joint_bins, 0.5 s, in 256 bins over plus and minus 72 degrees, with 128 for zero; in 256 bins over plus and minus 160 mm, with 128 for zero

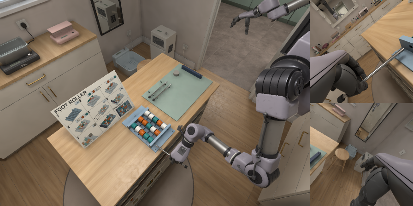R joints -30 114 127 40 -34 81, 487 -386 1201, 0 0 -100, 100 0 0, 96, tips 15 -12 123, 26 105 124, 5 106 125, -16 106 122, -40 102 103. L joints -35 17 107 -27 -85 114, 170 478 885, -1 10 -99, 16 -98 -10, 4, tips 15 -34 124, 21 -54 125, 5 -52 125, -12 -42 58, -28 -40 53. Torso joints 781. Base. Camera 11 747 1837, 45 -37 -81, -63 -78 0

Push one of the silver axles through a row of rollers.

128 128 128 128 128 128 255 128 128 128 128 128 128 128 128 128 128 128 128 128 128 128 127 129 128 128 132 126 0 128 128 128 128 128 128 128 128 128 128 128 128 128 128 128 128 128 128 128
